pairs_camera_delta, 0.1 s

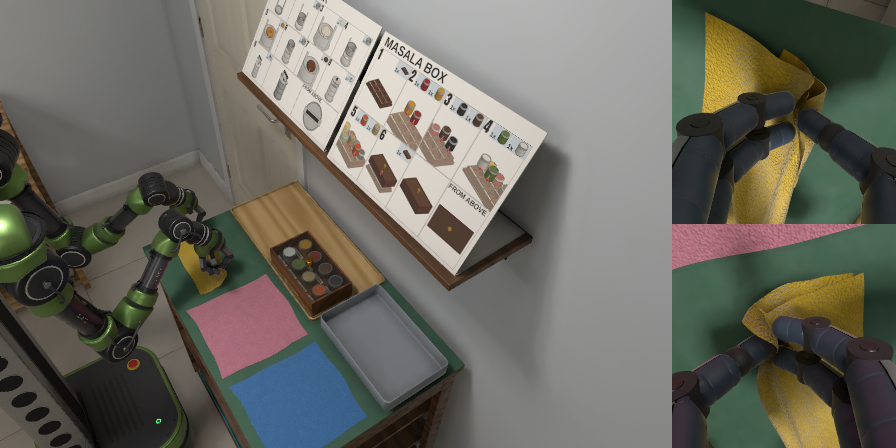R -360 134 1646, 2 68 73, -91 31 -26, 0, tips 0 -15 143, 12 1 143, -12 -3 145. L -465 16 1758, 2 68 73, 74 -50 44, 0, tips 0 17 144, 12 -2 144, -12 1 145. Base. Camera 1343, 0 -69 -72

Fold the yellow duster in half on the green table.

R: position x=+24 y=-1 z=+21 rotation rx=-0.1 ry=-0.3 rz=+0.4 thumb thumb_x=+0 thumb_y=+6 thumb_z=-2 index index_x=+0 index_y=-2 index_z=-1 middle middle_x=+0 middle_y=-7 middle_z=-3 | L: position x=+24 y=-1 z=+23 rotation rx=-0.6 ry=-0.4 rz=+0.4 grip=-1 thumb thumb_x=+0 thumb_y=-3 thumb_z=-1 index index_x=+0 index_y=+1 index_z=-1 middle middle_x=+0 middle_y=+4 middle_z=-2 | base forward=+0 left=+0 turn_left=+0.0
